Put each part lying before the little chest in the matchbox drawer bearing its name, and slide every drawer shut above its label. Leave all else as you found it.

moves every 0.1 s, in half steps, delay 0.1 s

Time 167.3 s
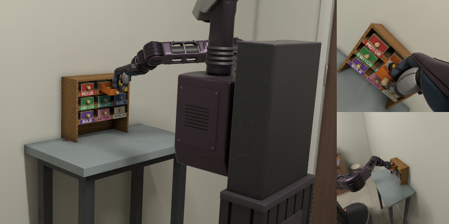C512 R461573656480597517426474562000t512534604i519545605m505543605r492535547l482535543e554535644

R496490507494494491500
R495492508493494493500
R495492508494494494500
R496492507496496495500
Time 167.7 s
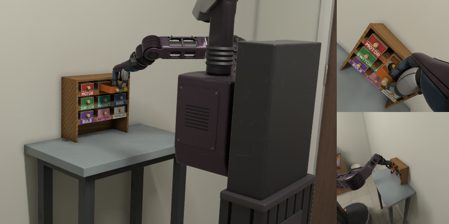C512 R460572658484598512422480560000t512534604i519544605m505543605r491536547l482535543e553534643

R496492507
R496494510
R495496508
R493498507
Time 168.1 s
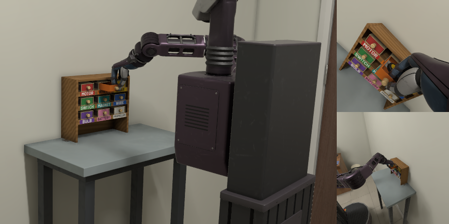C512 R459571660485598511422482560000t512534604i519544605m505543605r491536547l482535543e552534643

R491498506
R491498506
R491498506
R493500503
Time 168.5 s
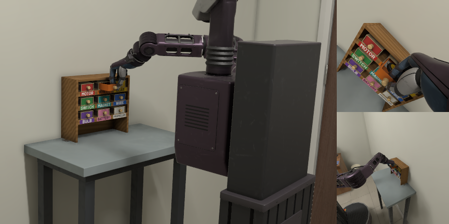C512 R457571662485598511422482559000t512534604i519544605m505543605r491536547l482535543e550534643

hold
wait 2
Rt500507498i500496499m500497499
R502496497t500499500i500499500m500499500
R502488497500492500500t500498500i500502500m500502500
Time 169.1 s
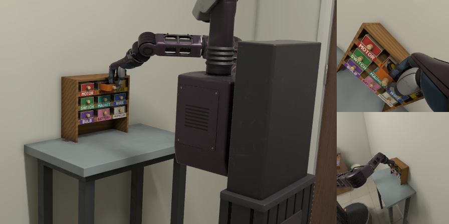C512 R457571662485598511422481560000t512533604i520545605m505543605r491536547l482535543e550534643

R502480497502486501500t500496500i499504500m500504500
R504474493506492509500t500495500i500506500m500508500r500500501l500500501
R507472488511502516500t501495500m500507500r500500503l500499504
R513480475514512519500t501498500m500504500r500499503e527496498
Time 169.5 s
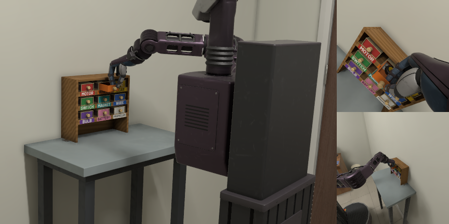C512 R458567662481597513420477555008t512529604i519549605m505549605r491536548l482535543e553534643

R521492463516518520500r500498505l500499502
R523508456518520521500r500499503l501499503
R524522458519518522500r500500503
R515534472519512522500r500500502l501499502
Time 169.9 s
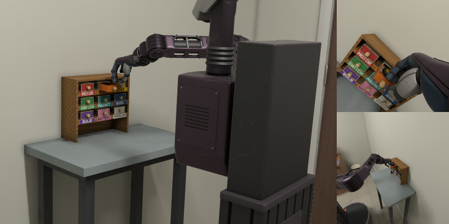C512 R462567655469591529432458560011t513527604i519551605m505551605r491535553l482533548e558536644

R505536489516504520500l500500502
R486528508512500515500r500500501
R471514524r500500501
R455504538503500502500e468498501
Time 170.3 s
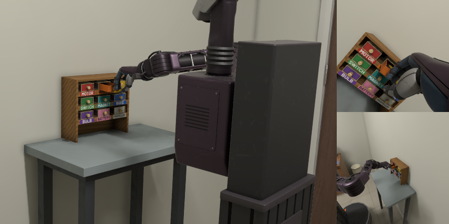C512 R461572655461584537438446558011t513527604i519551605m505551605r491534555l482533550e557541645

R450500542r500499501e461492499
R462498533
R478498519
R491498506
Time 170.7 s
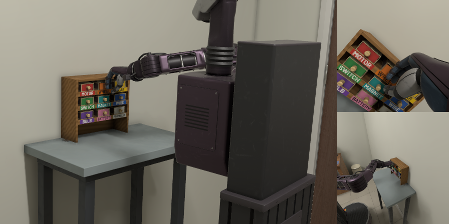C512 R452572663461584537438446557011t513527604i519551605m505551605r491534556l482533550e551540645

R497498501i501501500
Rm500502501
hold
Ri500502501m500503501
R509500489t500488500i501515500m501516500
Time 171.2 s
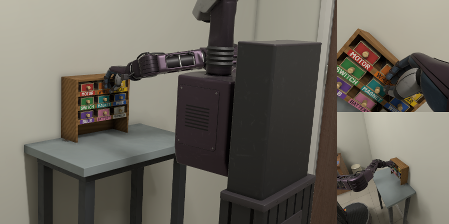C512 R452572663460584537438446557010t513527604i520550605m505550605r491534556l482533550e551540645

R528500475498500499500t500476500i502528499m501531499
R553502469496500495500t500470500i501542496m500542497
R576504473489500488500t500473499i498533496m500534497
R594508482483500482500i498512498m500512499e584500491
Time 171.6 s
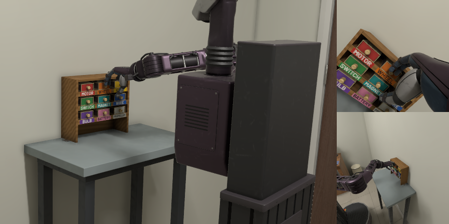C512 R461573659463586535437449559081t513497605i521593603m506592603r491534556l482533550e559541645

R600510488481500478500i499497501m500498501
R601512490479500477500i500495502m500494502
R599514494477500476500
R590512496481500478500
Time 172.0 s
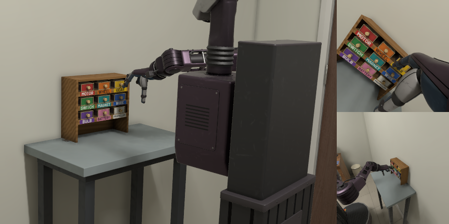C512 R479575657474594524432465564081t513490603i520587605m506590605r491534556l482533550e576543642

R574510495483498482500
R550506496490500486500
R524502496
R505500496498500496500
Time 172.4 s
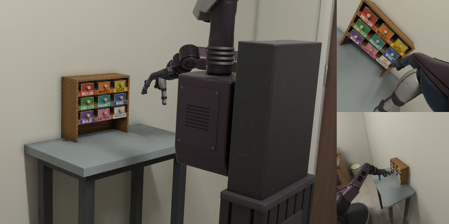C512 R493577656484598515429478567081t513490603i520587605m506589605r491534556l482533550e584547640

hold
R498500499
hold
hold
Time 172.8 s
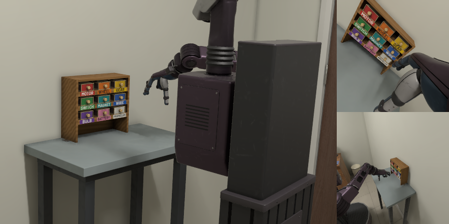C512 R493577656485598514428479567081t513490603i520588605m506589605r491534556l482533550e584547640

R498500499
hold
R498500499
hold
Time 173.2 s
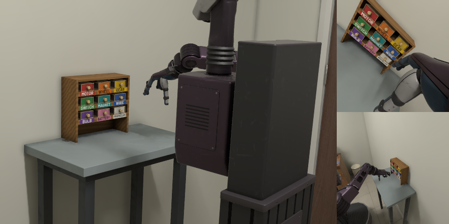C512 R493577656485598514428479567081t513490603i520588605m506589605r491534556l482533550e584547640

hold
hold
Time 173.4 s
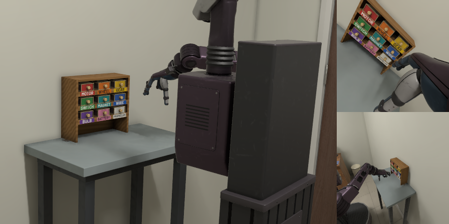C512 R493577656485598514428479567081t513490603i520588605m506589605r491534556l482533550e584547640

hold
hold
hold
hold
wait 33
done
